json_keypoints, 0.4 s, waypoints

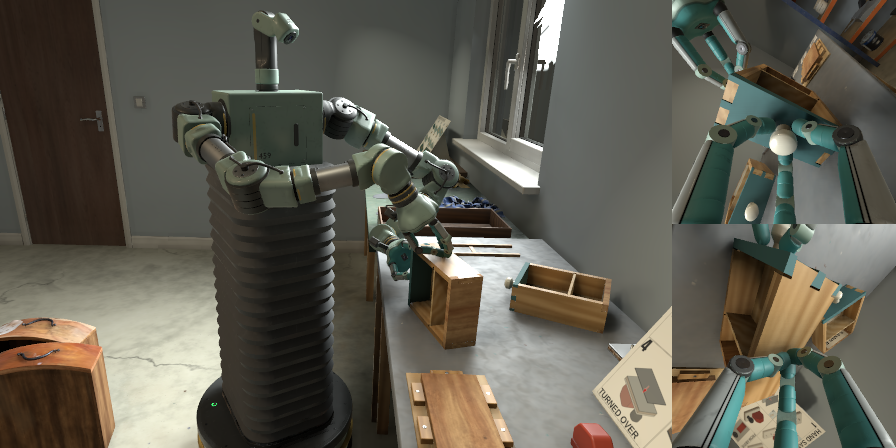R 582 189 990, 23 52 -82, 32 75 57, 0, tips 0 1 142, 6 7 146, -4 8 147. L 479 214 901, 97 -22 0, -19 -83 -53, 25, tips 0 19 145, 18 -9 145, -21 -9 146. Base. Camera 1309 -467 1365, -84 45 -31, 47 88 1
{"right": {"points": [554.5, 125.9, 1088.4, 578.9, 181.3, 984.3, 585.4, 196.4, 995.7], "thumb": [0.0, 0.8, 141.5], "index": [5.9, 7.3, 146.3], "middle": [-4.3, 8.0, 146.9]}, "left": {"points": [361.7, 240.9, 900.8, 474.3, 195.2, 888.7, 483.0, 232.8, 912.7], "thumb": [0.0, 19.2, 145.0], "index": [17.9, -9.3, 144.8], "middle": [-20.7, -9.4, 145.8]}, "base": [0.0, 0.0, 0.000]}

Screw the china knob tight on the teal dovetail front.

{"right": {"points": [554.9, 127.4, 1081.9, 578.5, 180.9, 976.6, 585.6, 197.4, 988.8], "thumb": [0.0, 1.1, 140.7], "index": [-5.2, -2.3, 139.5], "middle": [6.6, -2.6, 139.1]}, "left": {"points": [362.0, 241.5, 900.6, 473.5, 191.2, 885.8, 484.3, 237.9, 915.6], "thumb": [0.0, 26.3, 146.2], "index": [21.3, -11.8, 144.8], "middle": [-23.3, -13.5, 146.4]}, "base": [-0.1, 0.0, 0.000]}
